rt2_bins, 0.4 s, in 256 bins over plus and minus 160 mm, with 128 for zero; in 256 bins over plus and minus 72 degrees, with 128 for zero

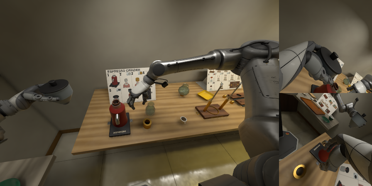R 513 -98 205, 1 0 -100, -19 98 0, 52, tips 13 18 134, 25 86 135, 7 86 135, -11 43 71. L 563 280 338, 15 -98 -15, -99 -15 0, 98, tips 9 6 133, 26 -109 135, 7 -107 135, -11 -107 132. Base. Head -13 39. Camera 138 -18 609, 76 -17 -63, -22 -98 0

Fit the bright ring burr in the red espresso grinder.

0 152 192 170 128 129 124 117 128 122 128 128 130 128 128 130 128 128 128 130 128 128 128 128 128 128 50 128 128 128 128 128 128 128 128 128 128 128 128 128 128 128 128 128
